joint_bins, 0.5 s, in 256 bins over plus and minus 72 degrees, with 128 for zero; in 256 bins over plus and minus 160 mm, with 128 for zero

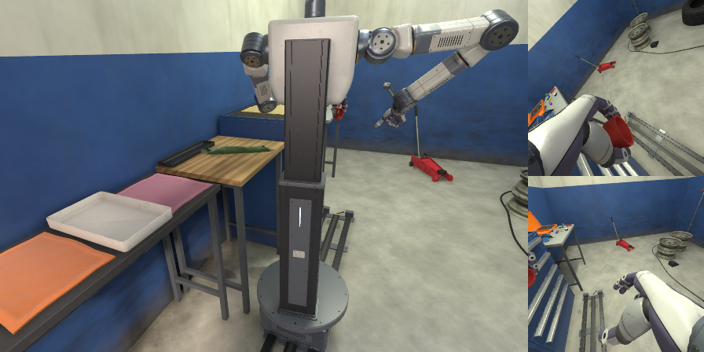R joints -16 100 -48 141 -36 -50 173, 345 -312 1015, 38 51 -77, 80 -60 0, 77, tips 15 1 125, 23 93 126, 6 92 125, -10 40 66, -22 39 60. L joints 46 7 -62 100 27 -81 33, 500 -108 1033, 0 0 -100, -80 60 0, 52, tips 15 -12 124, 24 -79 125, 6 -78 125, -10 -43 56, -22 -42 51. Torso joints 849. Base. Camera -1045 -105 1343, 88 24 -41, 25 -97 -3

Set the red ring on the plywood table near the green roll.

128 128 128 128 128 128 128 202 128 128 128 128 128 128 128 128 128 128 128 128 128 128 128 128 128 128 128 128 128 128 98 128 128 128 128 128 128 128 128 128 128 128 128 128 128 128 128 132 128 160
